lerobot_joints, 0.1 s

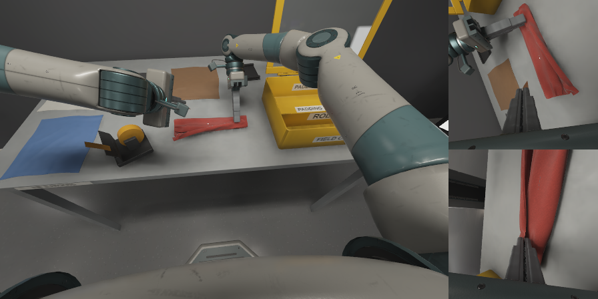R joints 91 8 -116 47 -48 106 -54, 621 -105 884, -64 0 -77, 77 -1 -64, 2. L joints 102 37 -103 138 -135 77 1, 585 88 1005, 69 -22 -69, -65 24 -72, 1. Torso joints 664. Base. Head -6 54. Camera 129 -6 1378, 58 -6 -82, -10 -100 0
{"right_j1.pos": 91.4, "right_j2.pos": 7.9, "right_j3.pos": -115.7, "right_j4.pos": 46.5, "right_j5.pos": -48.1, "right_j6.pos": 105.5, "right_j7.pos": -54.5, "right_grip.pos": 1, "left_j1.pos": 102.5, "left_j2.pos": 37.5, "left_j3.pos": -103.3, "left_j4.pos": 138.2, "left_j5.pos": -135.4, "left_j6.pos": 76.7, "left_j7.pos": 0.8, "left_grip.pos": 1, "t1.pos": 663.6, "forward.pos": 0.0, "left.pos": 0.0, "turn_left.pos": 0.0, "pan.pos": -5.7, "tilt.pos": 54.4}

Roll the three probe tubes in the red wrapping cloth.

{"right_j1.pos": 91.3, "right_j2.pos": 8.0, "right_j3.pos": -115.7, "right_j4.pos": 46.5, "right_j5.pos": -48.2, "right_j6.pos": 105.5, "right_j7.pos": -54.5, "right_grip.pos": 0, "left_j1.pos": 98.5, "left_j2.pos": 24.4, "left_j3.pos": -103.2, "left_j4.pos": 135.0, "left_j5.pos": -138.8, "left_j6.pos": 89.1, "left_j7.pos": 14.7, "left_grip.pos": 0, "t1.pos": 664.4, "forward.pos": 0.1, "left.pos": 0.0, "turn_left.pos": 0.0, "pan.pos": -5.7, "tilt.pos": 54.4}
